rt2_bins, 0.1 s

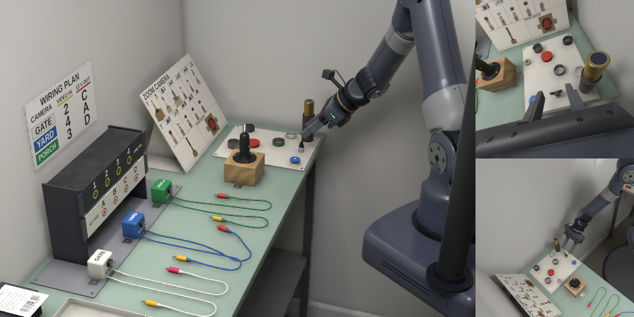R 560 -32 71, 58 40 -71, 56 -83 0, 44. Camera -671 1115 912, 70 -52 -49, -60 -80 0

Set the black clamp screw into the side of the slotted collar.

0 128 128 128 128 128 128 154
